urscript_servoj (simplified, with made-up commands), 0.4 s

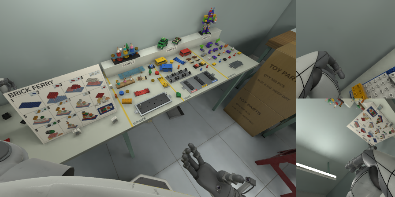R joints -43 20 -23 127 -39 63 -129, 229 -133 334, 13 28 95, 43 85 -31, 104, tips 9 -10 133, 25 112 135, 7 113 135, -11 113 131. L joints 42 95 -101 72 61 -2 70, 451 862 116, 1 2 -100, -81 -59 -2, 31, tips 14 -18 123, 17 -83 124, 7 -47 80, -10 -44 71. Torso joints 810. Base. Camera 125 17 701, 59 11 -80, 19 -98 0
right: servoj([-0.7538, 0.3484, -0.4081, 2.2107, -0.6748, 1.0934, -2.2494])
right: rq_move(0)
right: set_thumb([0.009, -0.010, 0.133])
right: set_index([0.025, 0.112, 0.135])
right: set_middle([0.007, 0.113, 0.135])
right: set_ring([-0.011, 0.113, 0.131])
left: servoj([0.7292, 1.6536, -1.7641, 1.2519, 1.0589, -0.0300, 1.2254])
left: rq_move(179)
left: set_thumb([0.014, -0.018, 0.123])
left: set_index([0.017, -0.083, 0.124])
left: set_middle([0.007, -0.047, 0.080])
left: set_ring([-0.010, -0.044, 0.071])
set_torso([0.810])
set_base([0.000, 0.000, 0.0000])

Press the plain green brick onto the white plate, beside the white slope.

right: servoj([-0.7531, 0.3480, -0.4091, 2.2110, -0.6766, 1.0912, -2.2487])
left: servoj([0.6834, 1.7496, -1.6261, 1.3689, 0.9636, -0.1753, 1.3605])
left: rq_move(190)
left: set_thumb([0.014, -0.021, 0.122])
left: set_index([0.017, -0.079, 0.123])
left: set_middle([0.007, -0.047, 0.079])
set_base([0.000, 0.000, -0.0003])
